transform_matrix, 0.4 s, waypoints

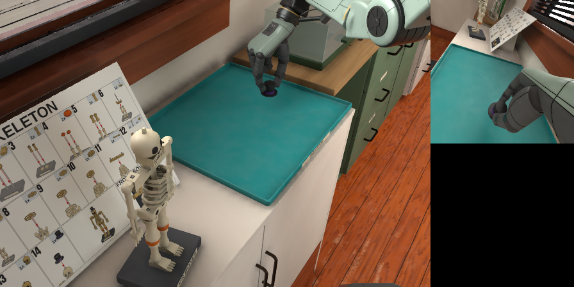R 537 -231 89, -12 7 -99, 54 84 0, 13, tips 20 34 149, 21 78 150, 8 54 75, -13 51 67. Camera 165 718 694, 38 -68 -63, -87 -49 0
matrix: -0.835 0.537 -0.116 0.537 0.532 0.843 0.073 -0.231 0.137 -0.001 -0.991 0.089; gripper: 0.013; thumb: 0.020 0.034 0.149; index: 0.021 0.078 0.150; middle: 0.008 0.054 0.075; ring: -0.013 0.051 0.067

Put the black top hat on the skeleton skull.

matrix: -0.675 0.732 -0.094 0.529 0.725 0.681 0.100 -0.106 0.137 -0.001 -0.991 0.176; gripper: 0.000; thumb: 0.021 0.041 0.147; index: 0.022 0.071 0.148; middle: 0.009 0.054 0.075
